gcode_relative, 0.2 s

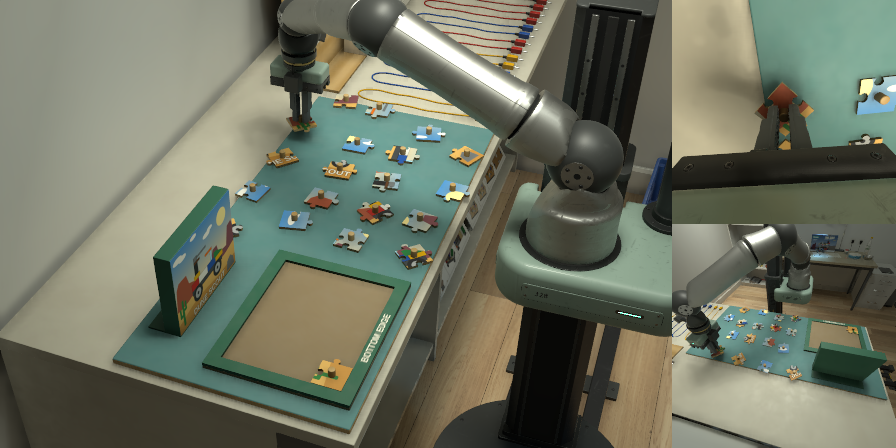R -243 -588 59, 0 0 -100, 2 100 0, 11. Camera 1342 67 1115, -74 -27 -62, -34 94 -1

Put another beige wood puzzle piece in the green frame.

G91 G1 X31.7 Y12.0 Z10.5 A-0.1 B0.0 C2.3 S0.0
